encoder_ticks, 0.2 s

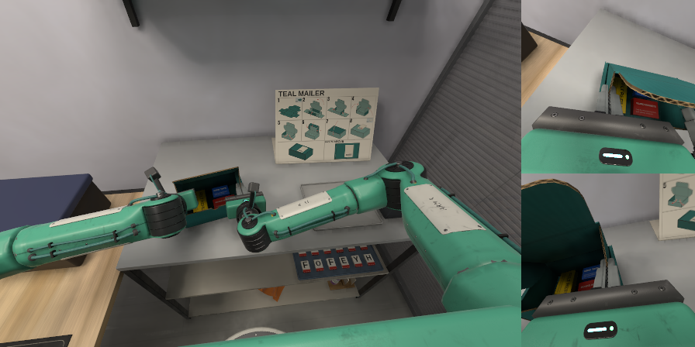R joints 69 21 -107 114 -14 -87 105, 581 16 102, 95 16 -27, 15 -99 -5, 2. L joints 58 47 -81 131 14 -96 93, 545 200 120, 75 17 -64, 25 -97 3, 2. Torso joints 632. Base. Head -6 46. Camera 135 -7 625, 69 -7 -72, -10 -100 0
2830,2286,835,3348,1891,1061,3246,2,2709,2579,1131,3541,2209,959,3106,2,632,0,0,2048,1983,2569

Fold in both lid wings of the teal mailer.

2829,2284,836,3345,1894,1056,3244,0,2709,2579,1132,3541,2210,958,3106,18,632,0,0,2048,1984,2569
